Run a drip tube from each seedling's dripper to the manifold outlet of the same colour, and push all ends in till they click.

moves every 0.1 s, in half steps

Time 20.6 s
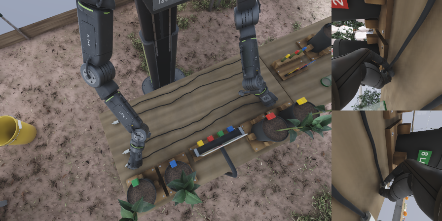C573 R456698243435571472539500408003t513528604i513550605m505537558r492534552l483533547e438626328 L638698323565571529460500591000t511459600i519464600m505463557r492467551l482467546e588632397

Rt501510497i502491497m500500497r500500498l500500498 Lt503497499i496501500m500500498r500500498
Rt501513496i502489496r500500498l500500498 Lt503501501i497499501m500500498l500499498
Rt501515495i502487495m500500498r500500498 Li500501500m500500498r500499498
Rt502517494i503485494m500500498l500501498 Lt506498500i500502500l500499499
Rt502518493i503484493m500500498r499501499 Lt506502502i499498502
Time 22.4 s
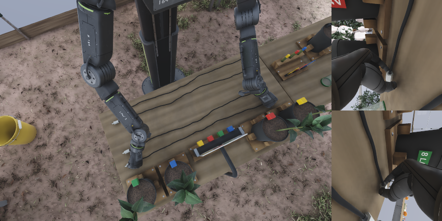C573 R456698243435571472539500408003t513528604i513549605m505538553r492535547l482535543e438626328 L638698323565571529460500591016t513481605i513441606m505463562r492467555l482467550e588632398

L503498500t501490498i501510498m500500499r500500499l500500499
L506498499t500496499i500504499m499500500r499500500l501500500
L504498498t500491498i501508498m500500498r500499499l500500499
Lt499504501i499496501m500500501r500500501l500500501
hold
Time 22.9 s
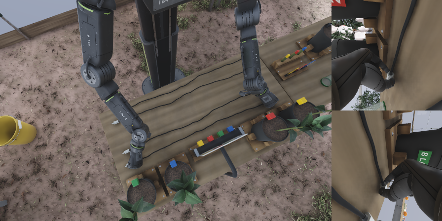C573 R456698243435571472539500408003t513528604i513549605m505538553r492535547l482535543e438626328 L639698322565571529460500591007t513475604i513446605m505463562r492466555l482467550e589631397

Lt499506501i499494501
Lt500503501i500498501
Lt500501500
hold
Lt500494500i500506500
Li500507499
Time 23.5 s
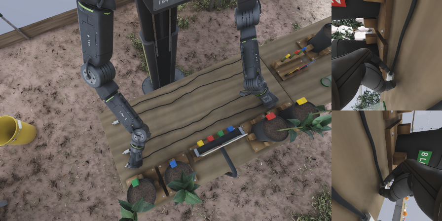C573 R456698243435571472539500408003t513528604i513549605m505538553r492535547l482535543e438626328 L639698322565571529460500591010t512476605i513445606m505463563r492467556l482467550e589631397

Li500507499
Lt501495500i501507500
Lt501497499i501504499
Lt501490497i501509497m500500498r500499498l500500498
Lt502484494i503515493m500500497r500500497
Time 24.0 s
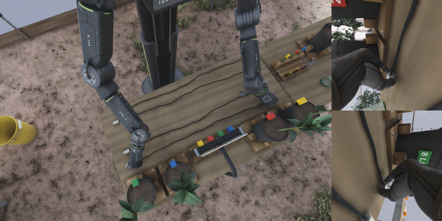C573 R456698243435571472539500408003t513528604i513549605m505538553r492535547l482535543e438626328 L639698322565571529460500591004t512473604i513450605m505463562r492466555l482467549e589631397

Lt502482493i503516493l501500498
Lt502482493i503517493m500500497r500500498l501499498
Lm500500497r500500498
Lt502482494i502518493r500500498l500500498
Li503518493m500500497r500500498l500500498
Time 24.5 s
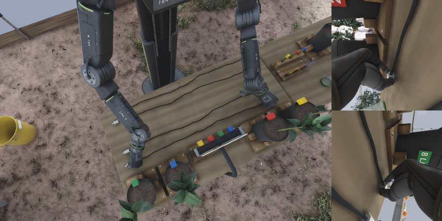C573 R456698243435571472539500408003t513528604i513549605m505538553r492535547l482535543e438626328 L639698322565571529460500591003t512472604i513450605m505463558r492466552l483466547e589631397

Lt503485495i503515494r500500498
Lt502487496i502513495m500500497r500500498l500500498
L500500503t502489496i502511496l500500499
Lt501496499i501504499m500500501r500500501
Lt500501500i500499500l500500501
Lt500501500
Lt500501500i500499500
